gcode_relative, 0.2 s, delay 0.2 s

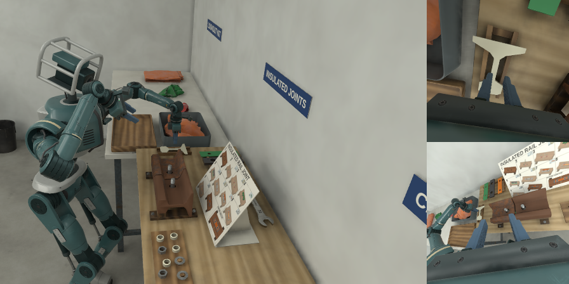R 353 -89 449, 46 63 -63, 53 -76 -37, 46. L 373 452 84, 1 -1 -100, 41 -91 1, 23. Base. Camera 890 -1324 1018, -15 88 -45, 97 21 9

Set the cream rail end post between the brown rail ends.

T1 G91 G1 X0.0 Y0.5 Z-0.5 A0.0 B0.0 C0.0 S23.8
T2 G91 G1 X0.1 Y0.1 Z-0.5
